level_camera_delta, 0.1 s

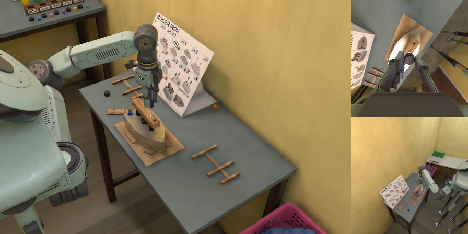R -88 813 996, 0 100 0, -46 0 -89, 25. Base. Camera 1023, 0 67 75, 100 0 0

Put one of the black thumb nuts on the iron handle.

R500505500500500500496 B500500500
